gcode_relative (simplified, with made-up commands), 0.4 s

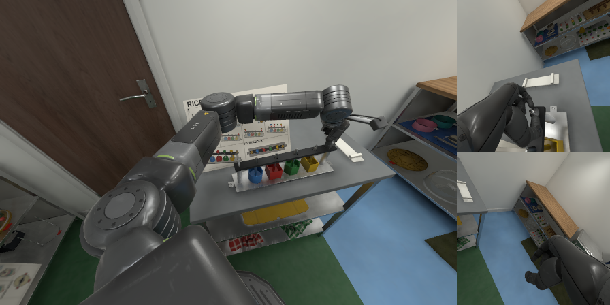R 475 -371 323, 0 0 -100, 100 0 0, 12, tips 14 28 125, 15 66 126, 6 43 74, -10 41 66, -22 39 60. L 635 163 116, -1 -3 -100, -100 -3 1, 9, tips 18 -30 107, 18 -63 107, 6 -45 65, -10 -42 57, -22 -42 52. Base. Head 50 41. Camera 98 64 520, 42 58 -70, 76 -64 -8

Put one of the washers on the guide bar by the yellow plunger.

T2 G91 G1 X0.3 Y0.3 Z-13.0 A0.0 B0.8 C0.0 S0.0
